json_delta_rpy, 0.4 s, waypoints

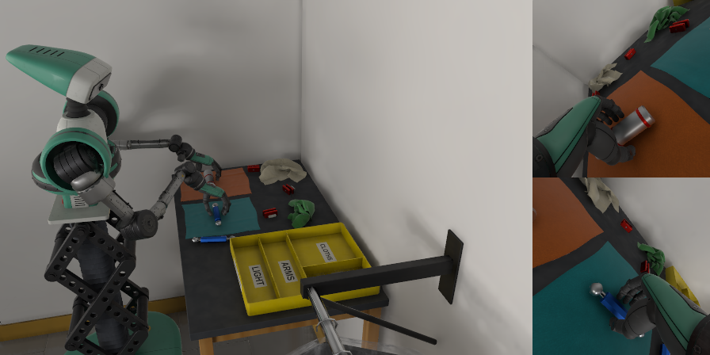R 439 82 22, 2 -16 -99, 100 9 1, 35, tips 16 22 125, 21 71 125, 3 71 125, -13 72 121, -27 74 109. L 435 351 28, 14 0 -99, -99 5 -14, 55, tips 15 -12 124, 21 -81 125, 4 -81 126, -12 -82 122, -28 -83 110. Base. Camera 329 -1633 1069, 16 87 -47, 98 -19 -3

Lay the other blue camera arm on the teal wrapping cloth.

{"right": {"position": {"x": -1.5, "y": -10.2, "z": 40.2}, "rotation": {"roll": 0.1, "pitch": -0.1, "yaw": 5.7}, "grip": 0.47, "thumb": {"thumb_x": -1.0, "thumb_y": -5.0, "thumb_z": 0.0}, "index": {"index_x": 0.0, "index_y": 6.0, "index_z": 0.0}, "middle": {"middle_x": 0.0, "middle_y": 6.0, "middle_z": 0.0}, "ring": {"ring_x": 0.0, "ring_y": 6.0, "ring_z": 0.0}, "little": {"little_x": 0.0, "little_y": 6.0, "little_z": 0.0}}, "left": {"position": {"x": 0.2, "y": 0.4, "z": 9.3}, "rotation": {"roll": 0.4, "pitch": 0.3, "yaw": 0.5}, "grip": 0.58, "thumb": {"thumb_x": 0.1, "thumb_y": -0.1, "thumb_z": 0.0}, "index": {"index_x": 0.0, "index_y": -0.1, "index_z": 0.0}, "middle": {"middle_x": 0.0, "middle_y": -0.4, "middle_z": 0.2}, "ring": {"ring_x": 0.1, "ring_y": 0.4, "ring_z": 0.0}, "little": {"little_x": 0.1, "little_y": 0.7, "little_z": 0.0}}, "base": {"forward": 0.1, "left": 0.0, "turn_left": 0.0}}
